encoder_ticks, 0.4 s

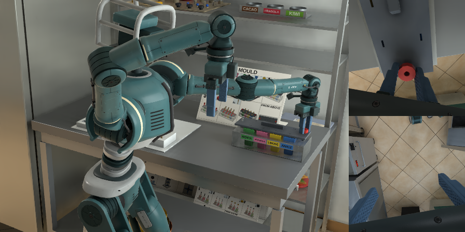R joints -16 141 43 82 -41 108 -153, 387 -295 492, 0 0 -100, 0 100 0, 110. L joints 87 17 87 27 95 89 103, 569 532 123, -1 0 -100, 54 84 0, 29. Torso joints 420. Base. Camera 680 -1477 930, -30 88 -36, 94 33 2
1870,3656,2533,2982,1581,3277,312,110,3033,2243,3041,2352,3125,3061,3223,29,420,0,0,2048

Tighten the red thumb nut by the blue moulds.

1870,3657,2533,2982,1581,3277,312,110,3033,2238,3041,2366,3129,3060,2635,23,420,0,0,2048
